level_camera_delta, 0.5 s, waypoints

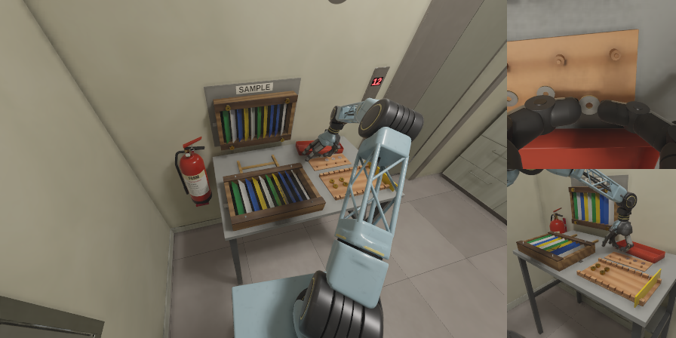R 419 748 875, -11 99 -1, -99 -11 -12, 15, tips 0 -22 157, 30 101 173, 0 16 160, -30 101 173. Base. Camera 796, 0 70 71, 100 0 0

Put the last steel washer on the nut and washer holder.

R503542504501500500485t500502499i500500500m500496498r500500500 B500500500
